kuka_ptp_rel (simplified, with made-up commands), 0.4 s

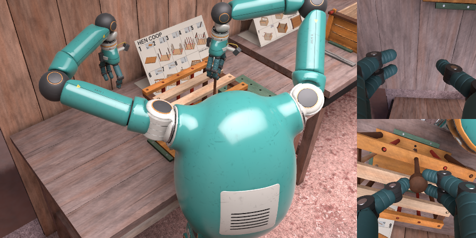R joints 137 50 -84 113 131 -81 -52, 286 -10 366, -1 3 -100, -77 64 2, 16, tips 0 -17 145, 12 16 146, -12 17 146. L joints 98 99 -67 113 -68 100 -111, 366 368 326, 1 1 -100, -87 -49 -1, 53, tips 0 36 145, 12 -35 147, -12 -34 147. Torso joints 479. Base. Camera -871 312 1179, 75 -12 -65, -16 -99 -1

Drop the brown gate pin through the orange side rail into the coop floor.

R: PTP_REL {A1 -1.16, A2 -0.48, A3 -1.93, A4 2.16, A5 -1.79, A6 3.09, A7 0.71}
R: GRIP(1.3)
L: PTP_REL {A1 -0.31, A2 -0.29, A3 -0.26, A4 -0.15, A5 -0.15, A6 -0.18, A7 -0.05}
L: GRIP(53.7)
SET_torso({t1 1.2})
